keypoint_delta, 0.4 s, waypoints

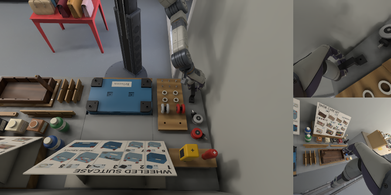R -430 258 571, 0 100 0, -63 0 -78, 96, tips 15 -12 123, 21 106 124, 4 106 125, -13 107 122, -28 104 102. L 261 679 438, 1 100 0, -99 1 12, 18, tips 15 -30 124, 23 -63 125, 7 -63 125, -9 -40 59, -21 -39 53. Base. Camera 723, 1 87 49, 100 -1 0

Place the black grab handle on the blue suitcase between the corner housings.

R500500500 L441458493508498507475500499t501491498i499506498m499504499r499498498l500498498 B500500500
